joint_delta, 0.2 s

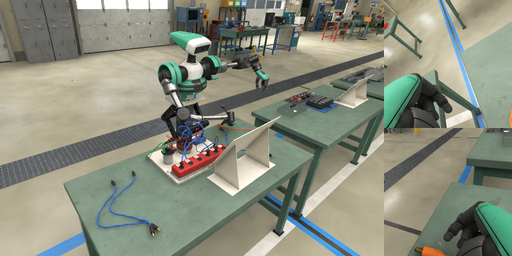R joints 44 6 -58 75 87 -84 -27, 303 127 43, -64 -2 -77, -4 100 1, 16, tips 15 25 124, 16 68 125, 6 44 74, -10 40 66, -21 39 60. L joints 82 85 -56 125 74 -83 47, 445 326 325, 0 -1 -100, -99 -15 0, 16, tips 15 -25 124, 15 -68 125, 7 -44 74, -10 -40 66, -21 -39 59. Torso joints 285. Base. Camera 1407 -1172 917, -66 58 -48, 64 77 4

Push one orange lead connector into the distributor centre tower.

R493504498508497503502499t500500500i500500500m500500500r500500500l500500500 L500500500500500500500501t500500500i500500500m500500499r500500500l501499499 B500500500
